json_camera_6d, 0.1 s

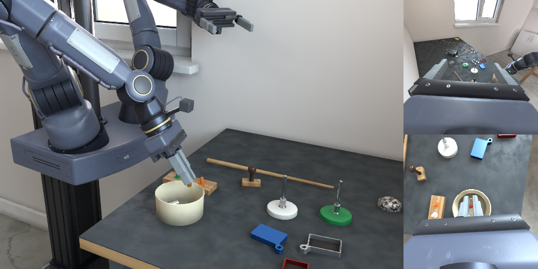R -30 94 913, 49 85 18, -26 34 -90, 9. L 84 -298 1157, 44 51 -74, -89 15 -43, 110. Camera 515, 2 -93 -36
{"right": {"position": [-0.030, 0.094, 0.913], "rotation": [0.834, -0.393, -0.387, -0.258, 0.342, -0.904], "gripper": 0.009}, "left": {"position": [0.084, -0.298, 1.157], "rotation": [0.109, -0.849, -0.517, -0.891, 0.147, -0.430], "gripper": 0.110}}

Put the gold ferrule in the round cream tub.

{"right": {"position": [-0.030, 0.118, 0.924], "rotation": [0.834, -0.392, -0.389, -0.257, 0.346, -0.902], "gripper": 0.000}, "left": {"position": [0.084, -0.298, 1.157], "rotation": [0.109, -0.849, -0.517, -0.891, 0.148, -0.430], "gripper": 0.110}}
